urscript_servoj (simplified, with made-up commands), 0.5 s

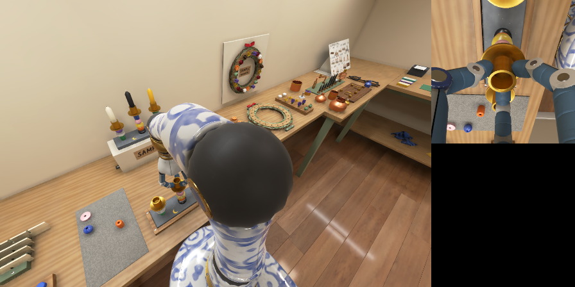R joints 45 -6 44 126 5 59 -157, 366 7 163, 0 0 -100, -89 46 0, 22, tips 0 -20 146, 17 9 146, -16 9 146. Torso joints 433. Base. Camera 6 101 682, 58 -43 -69, -60 -80 0
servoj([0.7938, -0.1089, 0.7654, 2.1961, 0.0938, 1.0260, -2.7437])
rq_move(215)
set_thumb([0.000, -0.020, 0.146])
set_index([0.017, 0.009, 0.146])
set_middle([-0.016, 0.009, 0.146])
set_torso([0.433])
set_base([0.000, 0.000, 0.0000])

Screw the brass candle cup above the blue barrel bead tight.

servoj([0.9403, -0.1350, 0.8947, 2.2033, 0.1258, 1.0219, -1.8552])
rq_move(243)
set_thumb([0.000, 0.007, 0.130])
set_index([-0.016, -0.009, 0.121])
set_middle([0.015, -0.009, 0.121])
set_base([0.000, 0.000, -0.0001])
